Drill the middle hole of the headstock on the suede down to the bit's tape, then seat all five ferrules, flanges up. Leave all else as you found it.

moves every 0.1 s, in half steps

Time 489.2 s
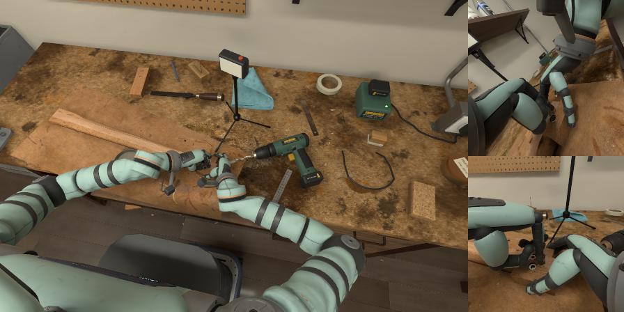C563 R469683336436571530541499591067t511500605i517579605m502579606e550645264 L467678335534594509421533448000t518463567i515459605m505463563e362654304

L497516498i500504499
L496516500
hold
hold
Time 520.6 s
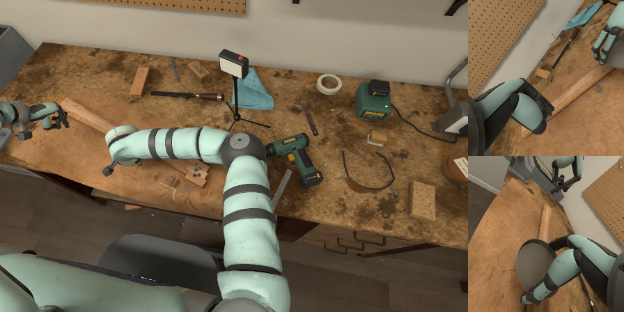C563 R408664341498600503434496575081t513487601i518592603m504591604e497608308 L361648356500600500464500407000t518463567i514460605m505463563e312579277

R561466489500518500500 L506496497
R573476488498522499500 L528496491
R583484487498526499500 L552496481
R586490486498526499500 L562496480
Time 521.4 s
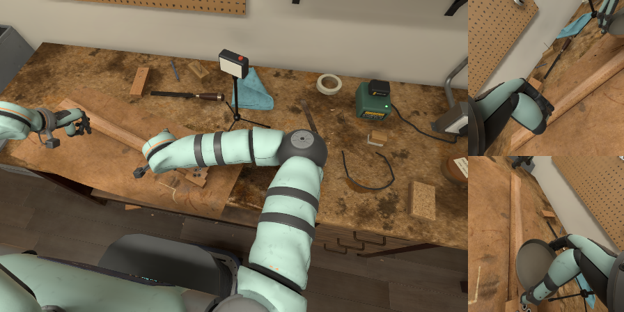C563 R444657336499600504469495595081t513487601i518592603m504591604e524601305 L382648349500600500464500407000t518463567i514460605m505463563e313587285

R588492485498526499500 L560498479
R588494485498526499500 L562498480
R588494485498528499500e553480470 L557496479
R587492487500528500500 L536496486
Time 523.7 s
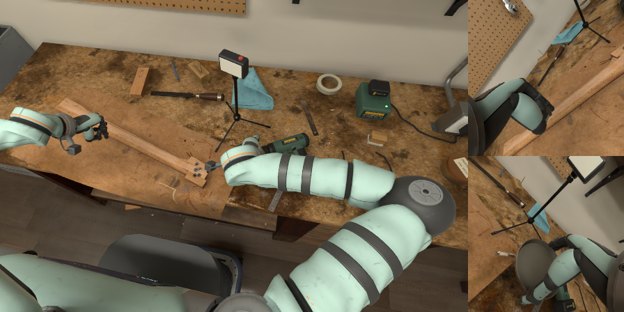C563 R500653329501600504529496596081t513487601i518592603m504591604e560591277 L394648346500600500464500407000t518463567i514460605m505463563e317596295

B499498502
B497493508
B495485516
B492476524
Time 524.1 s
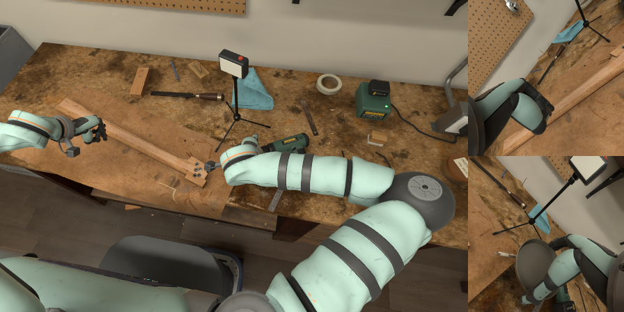C563 R500653329502600504526496596081t513487601i518592603m504591604e562591278 L393648343500600500466500406000t518463567i514460605m505463563e319596290

B489468532
B486461539
B484455546
B483449552
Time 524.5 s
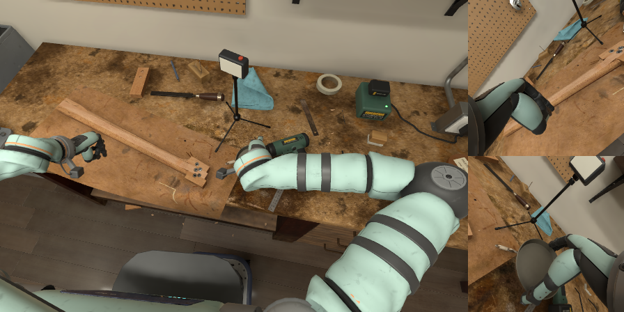C563 R505653327501600504515496599081t513487601i518592603m504591604e572591283 L398648328500600500477500403000t518463567i514460605m505463563e329596267

B482444556
B481440560
B481438563
B480436566
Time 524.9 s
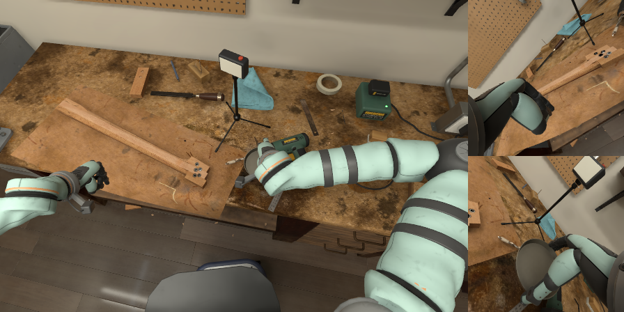C563 R511653325500600504496496600081t513487601i518592603m504591604e585591295 L405648306500600500495500400000t518463567i514460605m505463563e349596234

B480435566
B480434566
B480436564
B480439562
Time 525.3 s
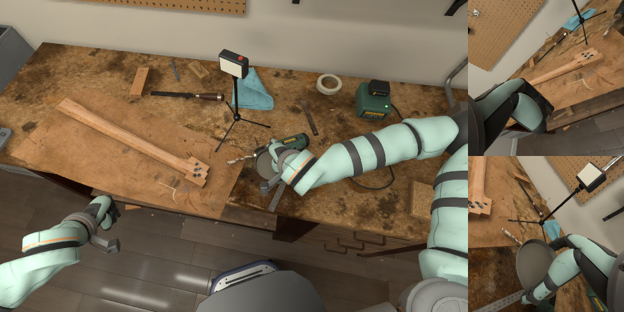C563 R519653324499600504476496597081t513487601i518592603m504591604e596591310 L419648285500600500516500401000t518463567i514460605m505463563e378596202

B481442559
B483447554
B485452549
B486459542
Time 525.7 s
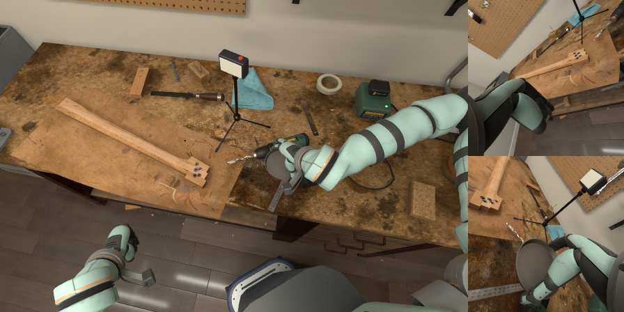C563 R525653325498600504460496592081t513487601i518592603m504591604e604591324 L434648269500600500532500405000t518463567i514460605m505463563e407596181

B488465535
B491473528
B493481520
B495489512
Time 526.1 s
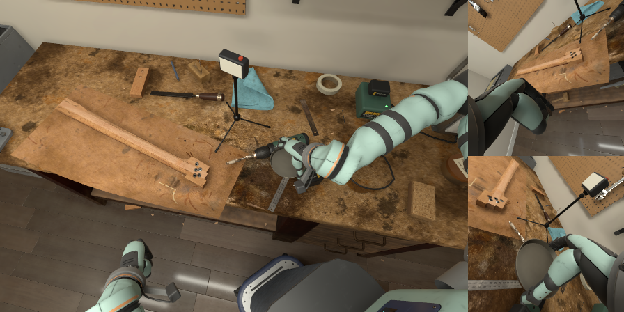C563 R528653326498600504452496588081t513487601i518592603m504591604e606591332 L442648263500600500541500409000t518463567i514460605m505463563e423596172

hold
hold
hold
hold
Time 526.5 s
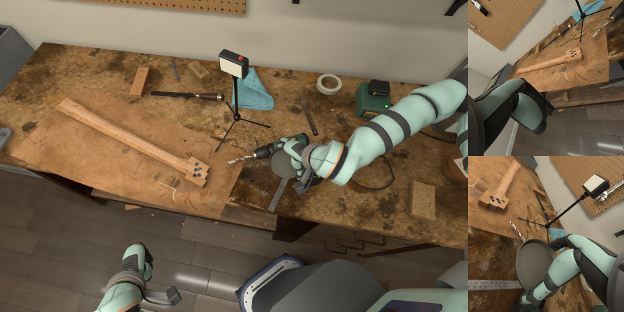C563 R527653326498600504451496587081t513487601i518592603m504591604e607591333 L442648261500600500541500409000t518463567i514460605m505463563e425596171

hold
hold
hold
hold
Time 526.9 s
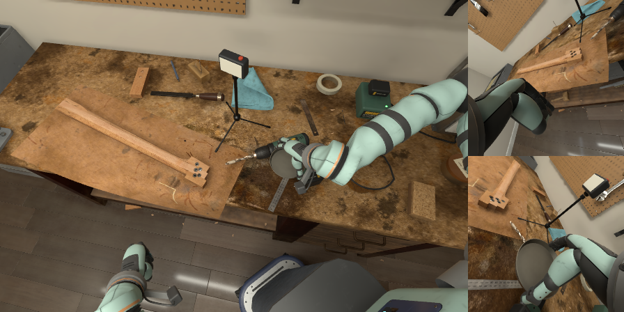C563 R528653326498600504451496587081t513487601i518592603m504591604e607591333 L442648262500600500541500409000t518463567i514460605m505463563e425596171

hold
R535498520500508500500
R572498540500514500500
R588498547500516500500
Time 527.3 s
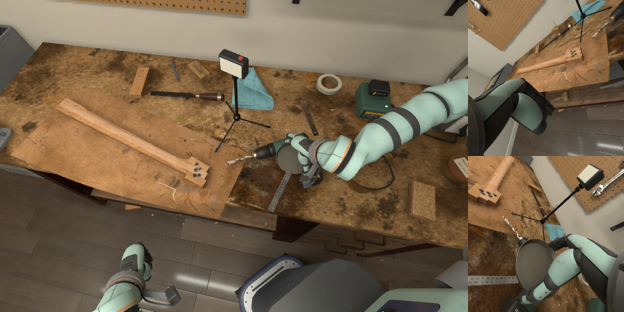C563 R535653331498600504456496590081t513487601i518592603m504591604e615590331 L442648262500600500541500409000t518463567i514460605m505463563e425596171

R591498546500518500500
R586498546500518500500
R582498546500516500500
R579498547501516498500
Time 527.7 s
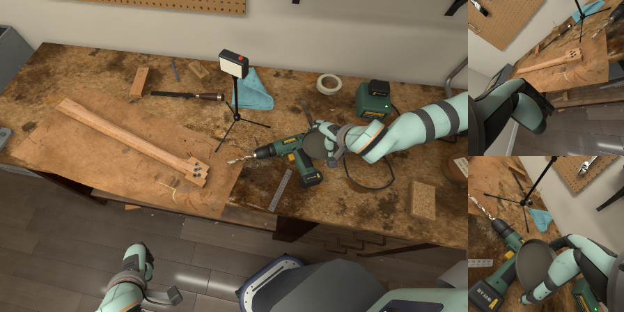C563 R554654341498600504468496595081t513487601i518592603m504591604e633586323 L442648262500600500541500409000t518463567i514460605m505463563e425596171

R582498546501518498500
R584498547500518500500
R584498547500518500500
R584498547500518500500
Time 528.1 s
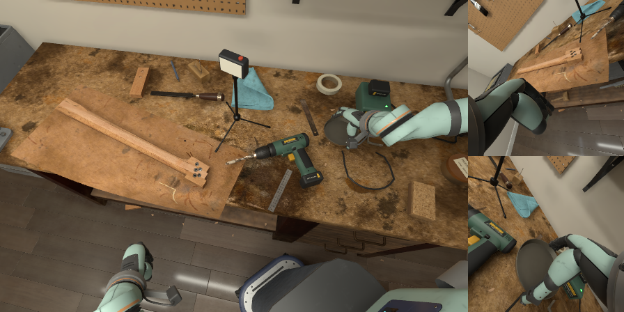C563 R572654352499600504481496598081t513487601i518592603m504591604e645582313 L442648262500600500541500409000t518463567i514460605m505463563e425596171

R582498546500516500500
R582498546501516498500
R582498546501518498500
R582496546500518500500
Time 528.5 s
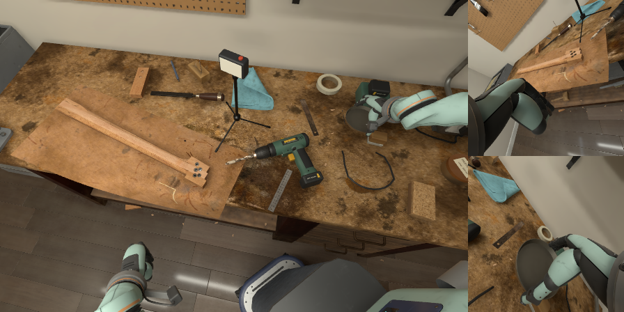C563 R588654362500600504492496600081t513487601i518592603m504591604e651578306 L442648262500600500541500409000t518463567i514460605m505463563e425596171

R583498544500518500500
R583498544503516499500
R582498546503516499500
R582498546500518500500
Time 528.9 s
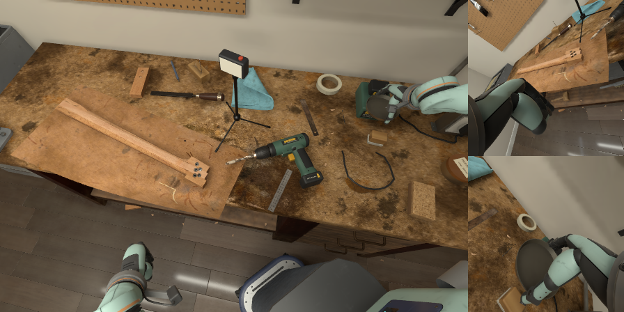C563 R608654374500600504507496600081t513487601i518592603m504591604e653576302 L442648262500600500541500409000t518463567i514460605m505463563e425596171

R582498546500518500500
R582496546501518498500
R582496546501516498500
R582498546501516498500
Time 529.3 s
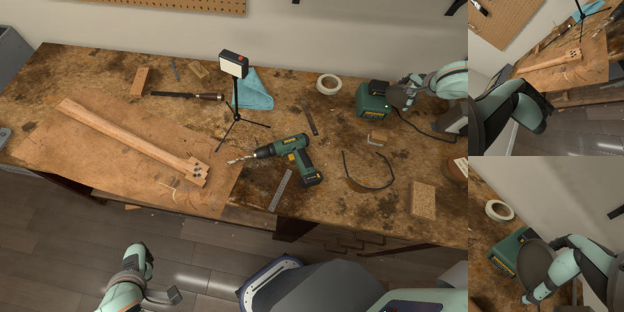C563 R627655385500600503520497598081t513487601i518592603m504591604e653577302 L442648262500600500541500409000t518463567i514460605m505463563e425596171

R578500544501518498500
R573506538501516498500
R564512533502514501500
R554518530502512501500e484518525
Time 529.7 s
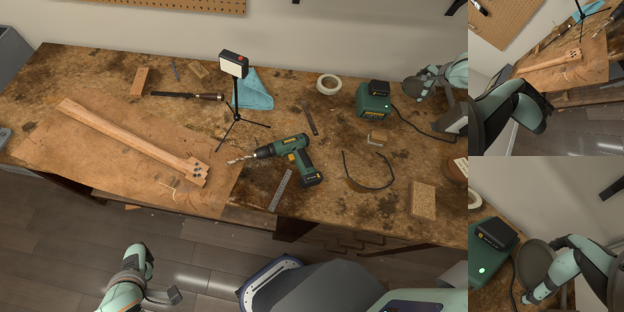C563 R643657395500600503532497595081t513487601i518592603m504591604e651581306 L442648262500600500541500409000t518463567i514460605m505463563e425596171

R547526526501510498500
R539530524501508498500
R537534521501508498500
R536534518501508498500
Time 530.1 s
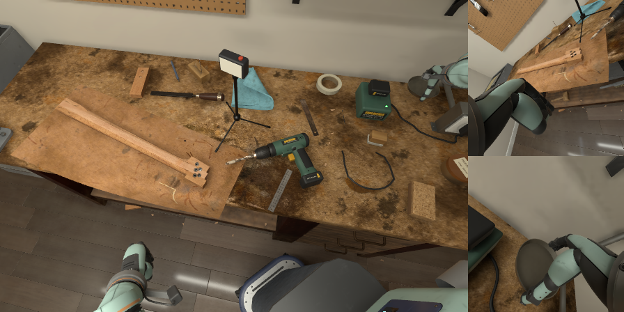C563 R653664401501600503538497592081t513487601i518592603m504591604e647586312 L442648262500600500541500409000t518463567i514460605m505463563e425596171

R536536518501508498500
R535536520500508500500
R533532519500506500500
R520518509
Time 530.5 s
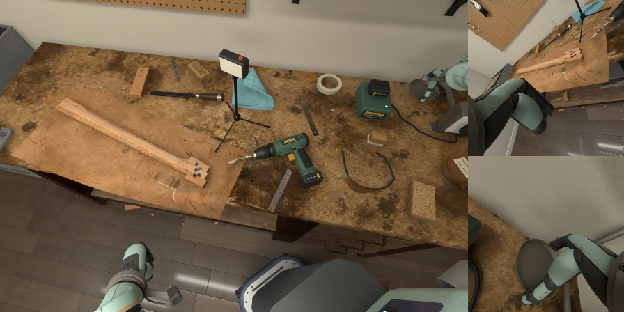C563 R661672405501600503543497590081t513487601i518592603m504591604e643596317 L442648262500600500541500409000t518463567i514460605m505463563e425596171

hold
hold
hold
hold
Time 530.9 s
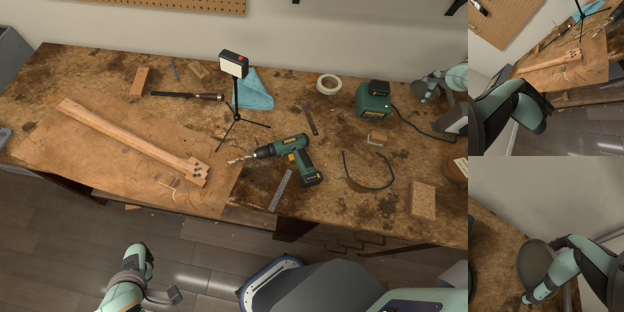C563 R662673406501600503543497590081t513487601i518592603m504591604e642597318 L442648262500600500541500409000t518463567i514460605m505463563e425596171

R498496499
hold
hold
hold
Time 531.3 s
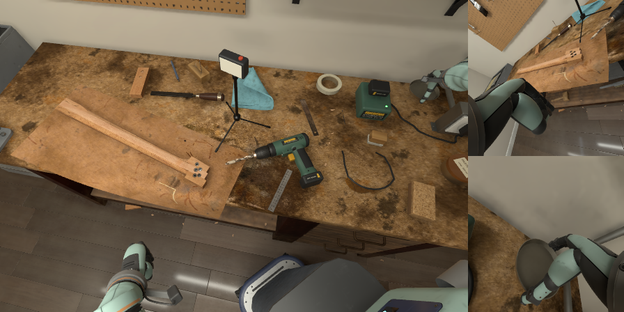C563 R661673406502600503543497590081t513487601i518592603m504591604e642597318 L442648262500600500541500409000t518463567i514460605m505463563e425596171

hold
hold
R497494496
hold
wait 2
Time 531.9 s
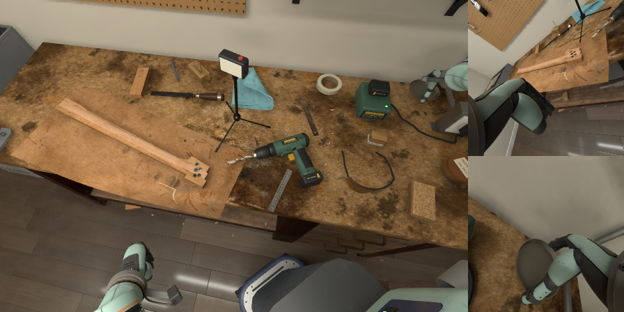C563 R661673406502600503543497590081t513487601i518592603m504591604e642597318 L442648262500600500541500409000t518463567i514460605m505463563e425596171

R497510496
R497526496
R497532496
R495534497
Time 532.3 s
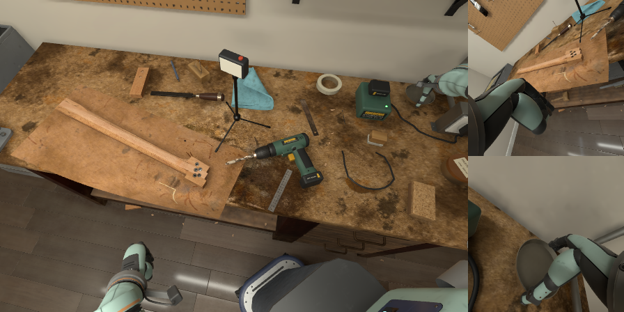C563 R661679405502600503543497590081t513487601i518592603m504591604e641601319 L442648262500600500541500409000t518463567i514460605m505463563e425596171

R497528498
R497522496
R498514495
R499508497
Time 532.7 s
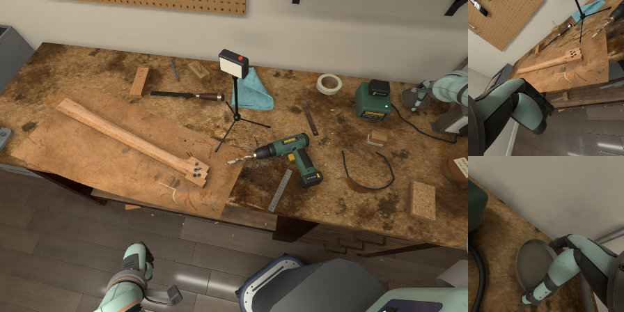C563 R660685405501600503543497590081t513487601i518592603m504591604e639605319 L442648262500600500541500409000t518463567i514460605m505463563e425596171

R501506498
R499506497
hold
R499498497
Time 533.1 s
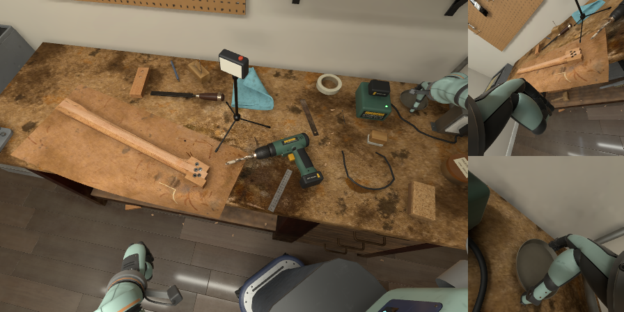C563 R660686405501600503543497590081t513487601i518592603m504591604e639607320 L442648262500600500541500409000t518463567i514460605m505463563e425596171

hold
hold
Rt499510503i500489504m500496501
Rt500503501i500496501m500499500
Rt500499500i500500499m500501500
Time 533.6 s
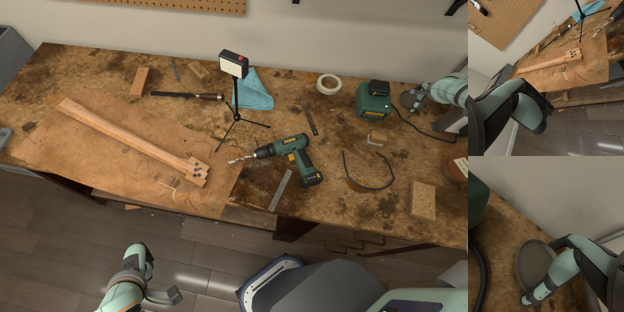C563 R660686405501600503543497590081t513485601i518594602m504591604e639607320 L442648262500600500541500409000t518463567i514460605m505463563e425596171

Rt500499499i500501499m500501499
Rt500499499i500501499m500502499
Rt499499499i500502498m500503498
Rt500496497i500507494m500507496
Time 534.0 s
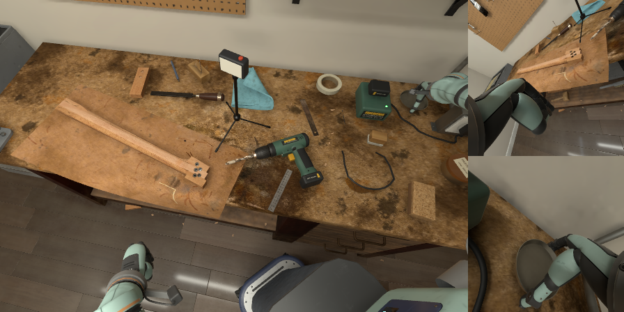C563 R660686406502600503543497590081t513483600i518594602m504594602e639607320 L442648262500600500541500409000t518463567i514460605m505463563e425596171

Rt504490493i500512490m500509494
Rt499491494i500509492m500508495
Rt498496497i500504497
Rt498500500
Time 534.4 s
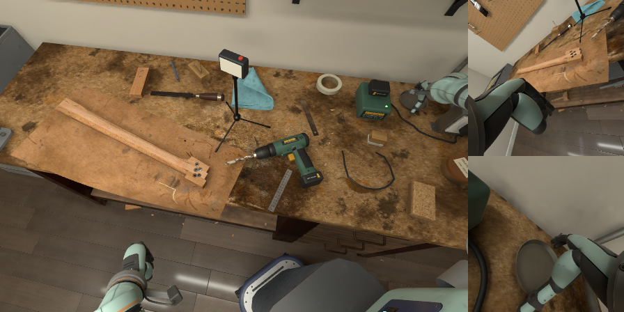C563 R660686405502600503543497590081t513475594i518604595m503603597e639607320 L442648262500600500541500409000t518463567i514460605m505463563e425596171

hold
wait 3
R499490497
R499482497
R499474497
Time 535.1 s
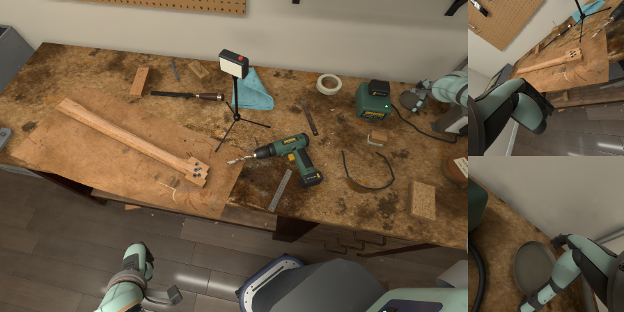C563 R660684406502600503543497590081t513475595i518603595m503603597e639606320 L442648262500600500541500409000t518463567i514460605m505463563e425596171

R499468497
R500458496
R499452497
R499446497
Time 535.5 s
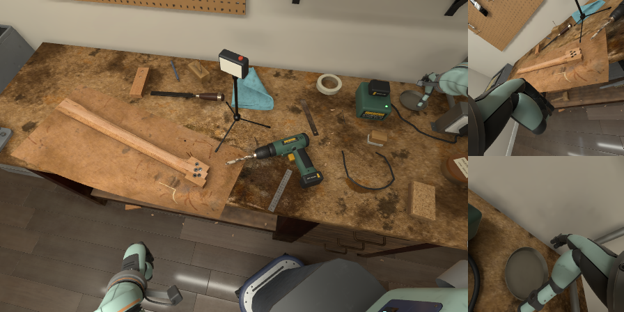C563 R660676406502600503543497590081t513475595i518603595m503603597e642599318 L442648262500600500541500409000t518463567i514460605m505463563e425596171

R499446497
R499466497
R499486497
hold
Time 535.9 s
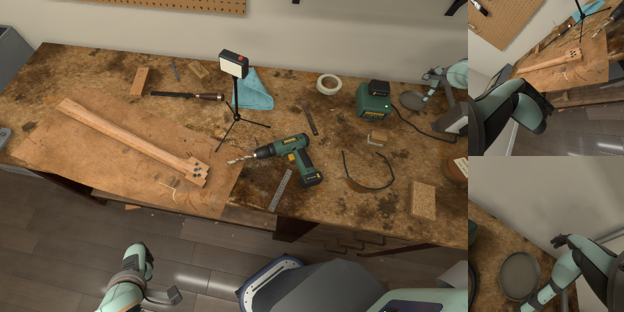C563 R660670405502600503543497590081t513475595i518603595m503603597e643595317 L442648262500600500541500409000t518463567i514460605m505463563e425596171

hold
hold
hold
R486470483
R474444469500498500500
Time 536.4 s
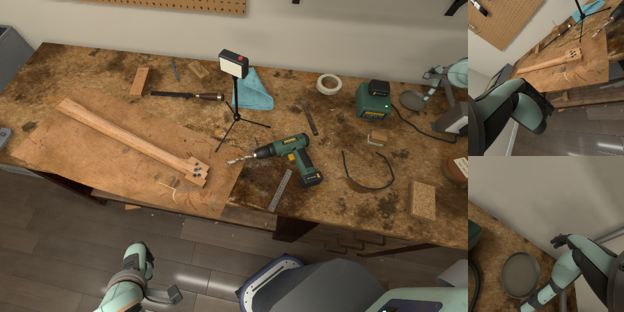C563 R658666404502600503543497590081t513475595i518603595m503603597e645592315 L442648262500600500541500409000t518463567i514460605m505463563e425596171

R469434462500496500500
R465436460500494500500
R462444458499494502500
R457454453499494502500
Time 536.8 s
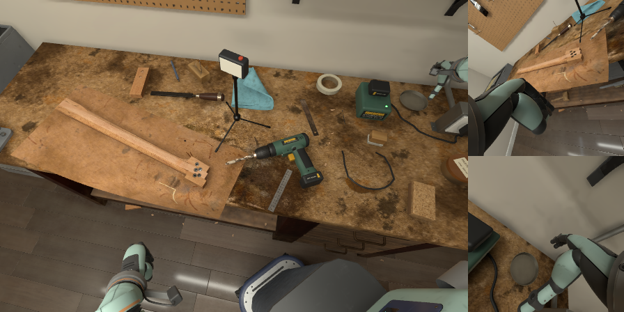C563 R651654395501600503540497592081t513475595i518603595m503603597e651581307 L442648262500600500541500409000t518463567i514460605m505463563e425596171

R451468445497494501500
R443478438497492501500
R440484434497490501500
R440486432498492503500
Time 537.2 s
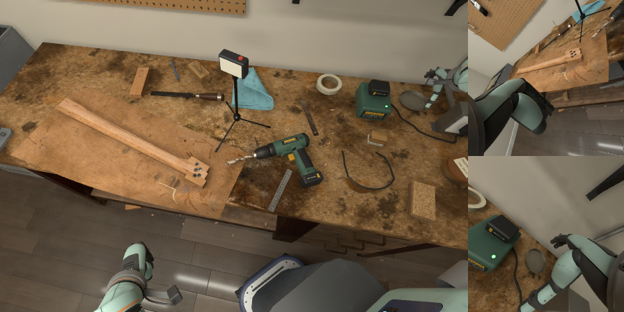C563 R639650382501600502534497594081t513475595i518603595m503603597e655574298 L442648262500600500541500409000t518463567i514460605m505463563e425596171

R438488431498492503500
R438488431497490501500e512490470
R437488433497490501500
R437490433497492501500
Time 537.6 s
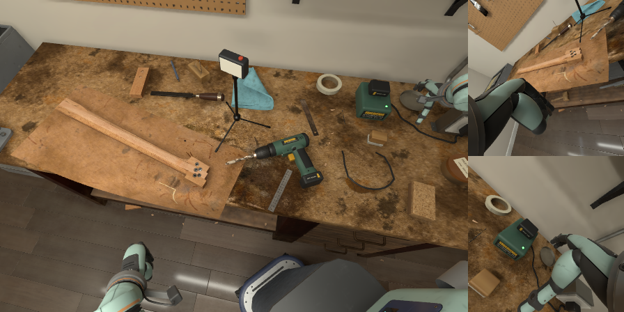C563 R625648367501600502528498596081t513475595i518603595m503603597e658571291 L442648262500600500541500409000t518463567i514460605m505463563e425596171

R440490432497492501500
R444488436496492503500
R463492459
R488496484499498502500
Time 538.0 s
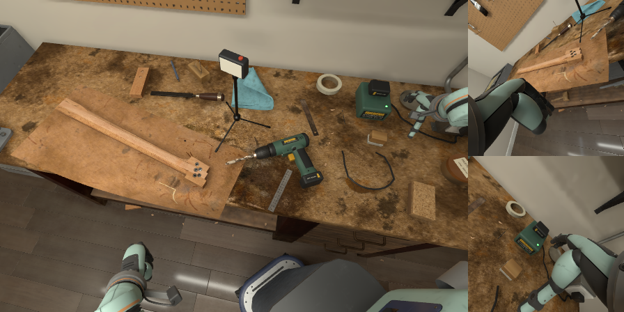C563 R615647357500600500524500597081t513475595i518603595m503603597e659570288 L442648262500600500541500409000t518463567i514460605m505463563e425596171

hold
hold
hold
R499496497
hold
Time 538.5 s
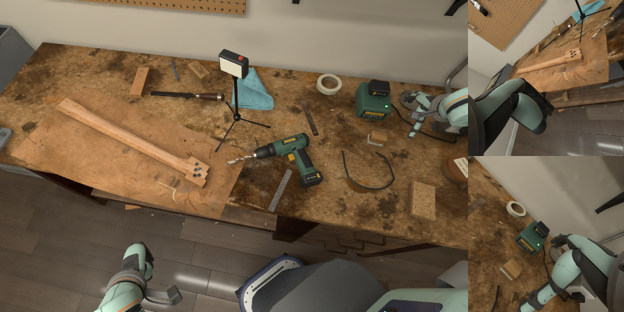C563 R616647357500600500523500597081t513475595i518603595m503603597e659570288 L442648262500600500541500409000t518463567i514460605m505463563e425596171

hold
hold
hold
hold
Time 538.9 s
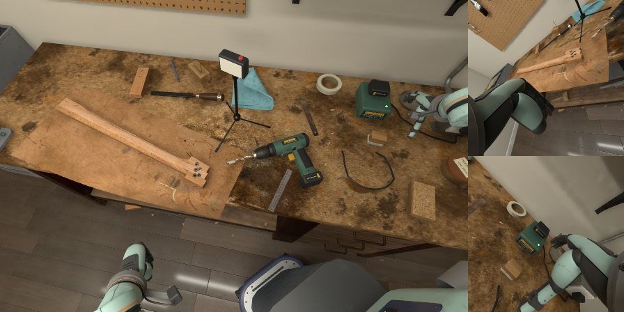C563 R615647357500600500523500597081t513475595i518603595m503603597e659570288 L442648262500600500541500409000t518463567i514460605m505463563e425596171

hold
hold
hold
hold
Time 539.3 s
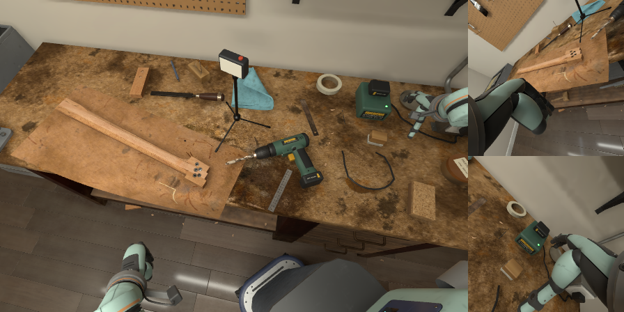C563 R615647357500600500523500597081t513475595i518603595m503603597e659570288 L442648262500600500541500409000t518463567i514460605m505463563e425596171

done
